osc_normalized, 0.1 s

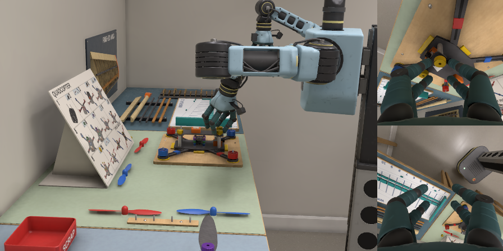R 326 -424 254, 0 0 -100, -70 71 0, 42, tips 19 -29 131, 19 29 131, -19 29 131, -19 -29 131. L 394 7 89, 29 -20 -93, 57 82 0, 28, tips 18 22 131, 19 -22 131, -19 -22 131, -19 22 131. Base. Camera 9 1534 509, 29 -92 -26, -95 -31 2

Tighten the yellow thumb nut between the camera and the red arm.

[0.000, 0.000, 0.000, 0.000, 0.000, 0.000, 0.25, 0.000, 0.000, 0.000, 0.000, 0.000, 0.000, 0.000, 0.000, 0.000, 0.000, 0.000, 0.000, 0.000, 0.000, 0.000, 0.000, 0.000, 0.000, 0.50, 0.000, 0.000, 0.000, 0.000, 0.000, 0.000, 0.000, 0.000, 0.000, 0.000, 0.000, 0.000, 0.000, 0.000, 0.000]
